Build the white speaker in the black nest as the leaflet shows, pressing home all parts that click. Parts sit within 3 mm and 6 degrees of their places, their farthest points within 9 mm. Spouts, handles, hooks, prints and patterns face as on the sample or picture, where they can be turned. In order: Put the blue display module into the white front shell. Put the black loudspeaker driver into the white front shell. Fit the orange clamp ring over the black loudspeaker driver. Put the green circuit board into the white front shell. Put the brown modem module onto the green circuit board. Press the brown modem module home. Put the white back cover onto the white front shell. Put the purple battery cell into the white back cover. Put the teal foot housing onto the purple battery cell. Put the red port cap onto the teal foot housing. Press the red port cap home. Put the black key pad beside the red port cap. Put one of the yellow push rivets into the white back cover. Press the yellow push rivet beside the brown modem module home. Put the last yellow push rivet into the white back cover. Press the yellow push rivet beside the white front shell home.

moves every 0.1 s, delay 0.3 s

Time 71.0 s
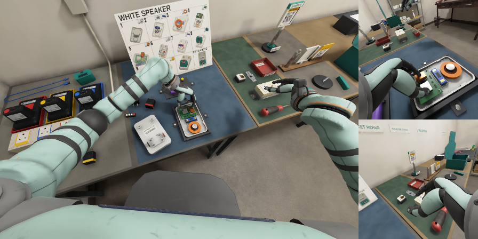C562 R585600334452561563580500560019t513517604i513562606m505536562e619601232 L509631332506589454405491470021t513485604i515439604m505464562e432600297 E504554

hold
Li495491502
L496510498i495490502
L497504498i494489502
L497498498i494488502
L498490499500500502500
L500484500500500500500i497490500
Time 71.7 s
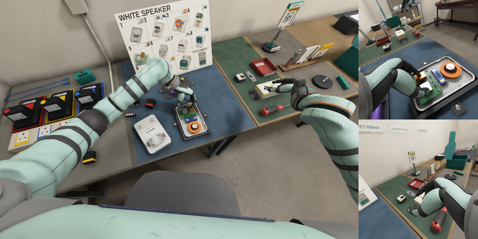C562 R585600335452561563580500560019t513517604i513562606m505536562e619601232 L509631332506589454405491470021t513485604i514440604m505464562e432600298 E504554

L502479499i500501499e501495504
L501480498501500499500i502506499e501496503
L500488498i502507499
hold
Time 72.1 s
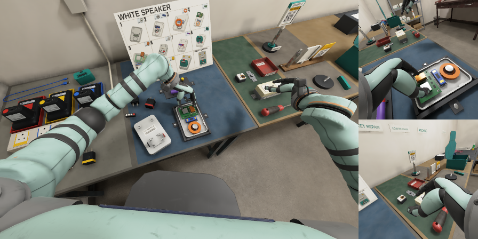C562 R585600334452562563580500560019t513517604i513562606m505536562e620600230 L509627330505589454405490471026t513485604i510428606m505464562e430598297 E504554

L499499500
hold
hold
Lt500503501i501497501m500500504
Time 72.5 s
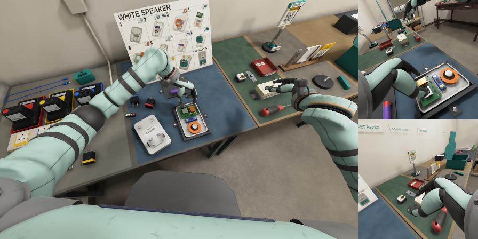C562 R585600334452562563580500560019t513517604i513562606m505536562e620600231 L509622331506589455405491470023t513485604i512435605m505464562e430597299 E504554

Lt500510501i502489501m499497518
Lt500518500i504481500m498478535
Lt500521498i505480498m498459536
Lt500516498m499451523
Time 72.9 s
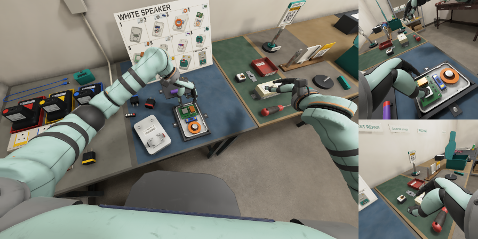C562 R585600334452562563580500560019t513517604i513562606m505536562e619600231 L509622331506589455405491470026t513487605i513433606m505464565e430596299 E504554

Lm500468507
Lm500483501
Li500499500
hold
